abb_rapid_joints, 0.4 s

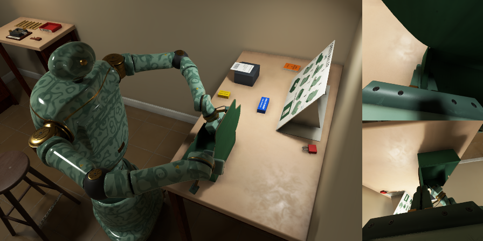R joints 104 26 -94 57 -74 85 -89, 628 -92 178, -1 64 -76, -100 0 2, 2. L joints 90 38 -97 94 73 -69 78, 622 175 23, 53 -8 -85, -15 -99 0, 9. Torso joints 294. Base. Camera 810 -660 983, -31 65 -69, 94 33 -12
T_ROB_R: MoveAbsJ [104.0,25.8,-94.0,57.1,-74.0,85.4,-88.7], vmax, fine, tool0;
T_ROB_R: g_MoveTo 2.1;
T_ROB_L: MoveAbsJ [90.4,38.2,-97.3,94.3,72.8,-68.8,78.4], vmax, fine, tool0;
T_ROB_L: g_MoveTo 9.2;
Set_torso [293.7];
Set_base [0.0,0.0,0.0];

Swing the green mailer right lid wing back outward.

T_ROB_R: MoveAbsJ [106.0,35.5,-95.3,81.0,-81.8,64.1,-47.8], vmax, fine, tool0;
T_ROB_R: g_MoveTo 27.9;
T_ROB_L: MoveAbsJ [89.8,38.3,-97.3,94.7,70.8,-67.8,78.8], vmax, fine, tool0;
T_ROB_L: g_MoveTo 7.0;
Set_base [0.0,0.1,0.0];
